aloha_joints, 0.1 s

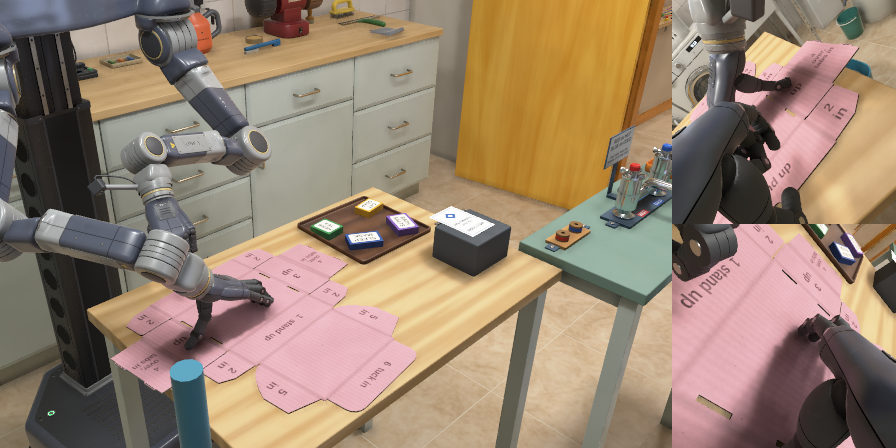R joints 29 57 -68 55 87 -73 -78, 561 -112 -3, 6 1 -100, -1 100 1, 96, tips 14 -37 106, 21 130 107, 3 133 107, -13 131 105, -30 123 86. L joints 6 40 -81 102 2 -82 60, 404 -102 45, 12 -5 -99, -92 37 -13, 26, tips 17 -19 106, 16 -75 108, 6 -44 75, -10 -40 66, -21 -39 59. Torso joints 559. Base. Camera 1304 -757 741, -53 70 -48, 79 61 1
[0.111, 0.691, -1.420, 1.776, 0.033, -1.439, 1.046, 0.27, 0.017, -0.019, 0.106, 0.016, -0.075, 0.108, 0.006, -0.044, 0.075, -0.010, -0.040, 0.066, -0.021, -0.039, 0.059, 0.510, 0.987, -1.181, 0.959, 1.511, -1.268, -1.365, 1.00, 0.014, -0.037, 0.106, 0.021, 0.130, 0.107, 0.003, 0.133, 0.107, -0.013, 0.131, 0.105, -0.030, 0.123, 0.086, 0.559, 0.000, 0.000, 0.000]

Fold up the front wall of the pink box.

[0.107, 0.694, -1.417, 1.772, 0.036, -1.440, 1.046, 0.27, 0.017, -0.019, 0.106, 0.016, -0.075, 0.108, 0.006, -0.044, 0.075, -0.010, -0.040, 0.067, -0.021, -0.039, 0.059, 0.557, 0.968, -1.189, 0.970, 1.499, -1.288, -1.392, 1.00, 0.016, -0.037, 0.106, 0.021, 0.130, 0.107, 0.004, 0.128, 0.110, -0.013, 0.131, 0.105, -0.031, 0.125, 0.084, 0.559, 0.000, 0.000, 0.000]
